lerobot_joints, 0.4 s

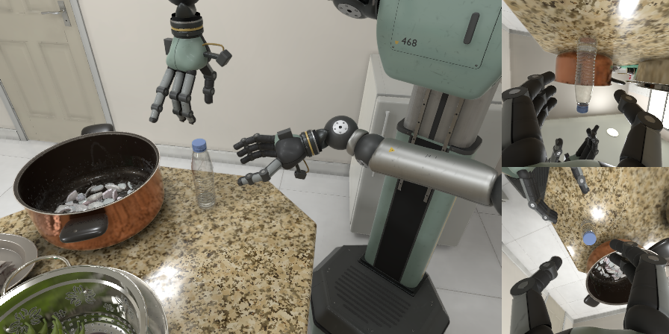R joints 130 39 -127 92 -79 29 120, 569 -300 274, 2 0 -100, 96 28 2, 74, tips 0 -47 145, 23 45 146, 0 45 146, -23 102 129. L joints 56 12 -101 105 26 -53 -36, 507 -224 120, 69 -63 -34, 67 74 0, 91, tips 0 55 145, 23 -54 147, 0 -53 147, -23 -54 146. Torso joints 820. Camera 960 270 610, -56 -58 -59, -71 70 -2
{"right_j1.pos": 130.2, "right_j2.pos": 39.0, "right_j3.pos": -126.9, "right_j4.pos": 92.1, "right_j5.pos": -78.8, "right_j6.pos": 28.8, "right_j7.pos": 120.2, "right_grip.pos": 59, "right_thumb_x.pos": 0.0, "right_thumb_y.pos": -46.7, "right_thumb_z.pos": 144.8, "right_index_x.pos": 23.0, "right_index_y.pos": 44.8, "right_index_z.pos": 146.2, "right_middle_x.pos": 0.0, "right_middle_y.pos": 45.5, "right_middle_z.pos": 146.5, "right_ring_x.pos": -23.0, "right_ring_y.pos": 102.2, "right_ring_z.pos": 129.1, "left_j1.pos": 55.7, "left_j2.pos": 11.8, "left_j3.pos": -101.3, "left_j4.pos": 105.4, "left_j5.pos": 25.6, "left_j6.pos": -52.6, "left_j7.pos": -35.9, "left_grip.pos": 72, "left_thumb_x.pos": 0.0, "left_thumb_y.pos": 55.3, "left_thumb_z.pos": 145.1, "left_index_x.pos": 23.0, "left_index_y.pos": -53.6, "left_index_z.pos": 146.8, "left_middle_x.pos": 0.0, "left_middle_y.pos": -53.4, "left_middle_z.pos": 146.7, "left_ring_x.pos": -23.0, "left_ring_y.pos": -54.0, "left_ring_z.pos": 146.5, "t1.pos": 819.6}

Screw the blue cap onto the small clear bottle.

{"right_j1.pos": 142.1, "right_j2.pos": 37.9, "right_j3.pos": -135.7, "right_j4.pos": 94.1, "right_j5.pos": -78.3, "right_j6.pos": 37.0, "right_j7.pos": 118.1, "right_grip.pos": 59, "right_thumb_x.pos": 0.0, "right_thumb_y.pos": -47.0, "right_thumb_z.pos": 144.8, "right_index_x.pos": 23.0, "right_index_y.pos": 45.2, "right_index_z.pos": 146.2, "right_middle_x.pos": 0.0, "right_middle_y.pos": 45.1, "right_middle_z.pos": 146.4, "right_ring_x.pos": -23.0, "right_ring_y.pos": 102.3, "right_ring_z.pos": 129.0, "left_j1.pos": 58.3, "left_j2.pos": 16.8, "left_j3.pos": -108.1, "left_j4.pos": 119.4, "left_j5.pos": 40.1, "left_j6.pos": -59.0, "left_j7.pos": -46.2, "left_grip.pos": 72, "left_thumb_x.pos": 0.0, "left_thumb_y.pos": 55.3, "left_thumb_z.pos": 144.8, "left_index_x.pos": 23.0, "left_index_y.pos": -53.6, "left_index_z.pos": 146.7, "left_middle_x.pos": 0.0, "left_middle_y.pos": -54.2, "left_middle_z.pos": 146.5, "left_ring_x.pos": -23.0, "left_ring_y.pos": -54.8, "left_ring_z.pos": 146.4, "t1.pos": 819.9}
